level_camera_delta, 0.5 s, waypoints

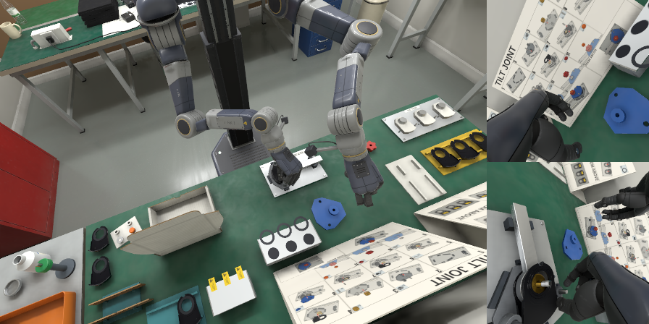R 69 725 352, -19 94 -28, 83 1 -55, 9, tips 15 29 125, 15 64 126, 7 42 71, -10 40 63, -21 39 57. L 268 648 267, 30 95 4, -15 0 99, 44, tips 15 -17 124, 24 -77 125, 6 -77 125, -10 -40 66, -22 -39 60. Base. Camera 778, -10 85 51, 99 11 0

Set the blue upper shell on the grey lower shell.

R498481499500500500510t500493500i500508500m500501503r500500503l500500501 L493511497500500505499t500500500i500500500m500500500r500500499l500500500 B500500500
